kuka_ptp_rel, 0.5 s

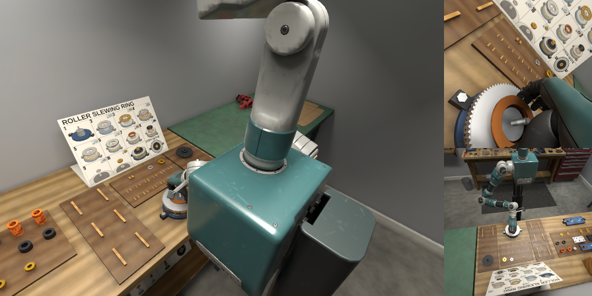R joints 13 41 -46 130 2 -89 51, 412 -131 68, 1 -17 -99, 100 1 1, 83, tips 16 -1 125, 21 96 125, 4 98 126, -13 92 122, -28 94 107. Torso joints 818. Base. Camera -78 294 757, 49 -66 -57, -75 -65 11

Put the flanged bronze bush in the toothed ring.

PTP_REL {A1 -0.09, A2 -0.04, A3 -0.07, A4 -0.16, A5 -0.15, A6 0.18, A7 0.04}
GRIP(88.6)
SET_thumb({thumb_x 0.5, thumb_y -39.6, thumb_z 2.8})
SET_index({index_x 1.5, index_y 26.4, index_z -0.7})
SET_middle({middle_x -0.6, middle_y 16.4, middle_z 0.8})
SET_ring({ring_x 0.0, ring_y -0.8, ring_z 0.0})
SET_little({little_x 0.0, little_y 2.4, little_z -0.8})
